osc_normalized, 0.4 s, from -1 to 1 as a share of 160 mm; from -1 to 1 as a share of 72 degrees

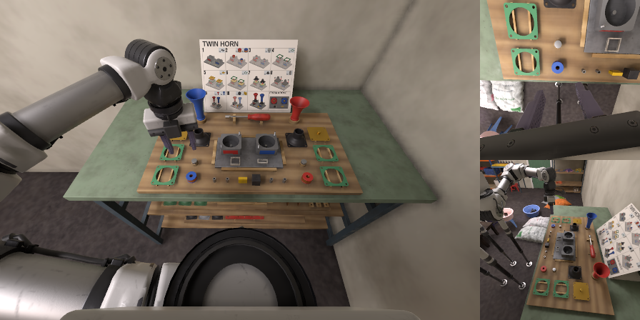R 580 160 1048, 0 0 -100, 25 -97 -1, 50. Base. Head 0 52. Camera 245 0 1424, 61 0 -79, 0 -100 0

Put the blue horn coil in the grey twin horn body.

[0.008, 0.002, -0.539, 0.000, -0.003, 0.009, 0.09, 0.000, 0.000, 0.000, 0.000, 0.000]
